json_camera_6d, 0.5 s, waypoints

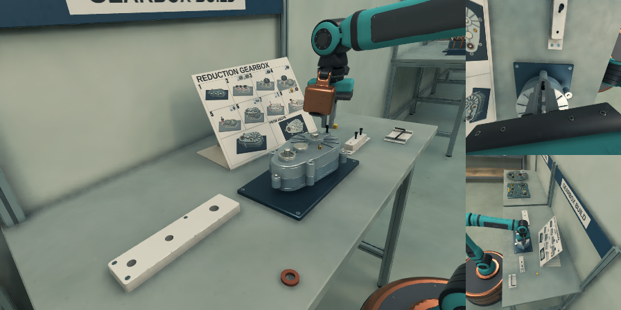R 267 -90 766, 8 90 43, 88 14 -46, 8. Camera 382, -8 -90 -42
{"arm": {"position": [0.267, -0.090, 0.766], "rotation": [0.471, -0.412, 0.780, 0.878, 0.136, -0.459], "gripper": 0.008}}

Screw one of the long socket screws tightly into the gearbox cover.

{"arm": {"position": [0.269, -0.078, 0.772], "rotation": [0.471, -0.412, 0.780, 0.878, 0.137, -0.458], "gripper": 0.000}}
